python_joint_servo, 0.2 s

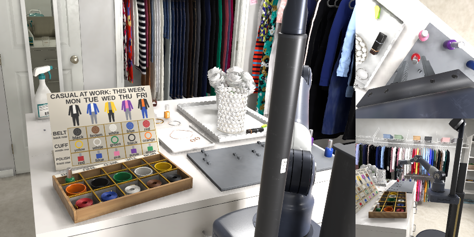R joints 38 67 30 0 71 0, 615 -429 1014, 17 -13 -98, -61 -79 0, 37. Torso joints 580. Base. Camera -624 626 1592, 86 -37 -34, -39 -92 3
arm.servo_j([0.658, 1.170, 0.526, 0.000, 1.232, 0.002])
arm.gripper.move(0.037)
torso.move(0.580)
base.move(0.000, 0.000, 0.000)

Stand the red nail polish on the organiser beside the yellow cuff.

arm.servo_j([0.657, 1.189, 0.549, -0.001, 1.187, 0.002])
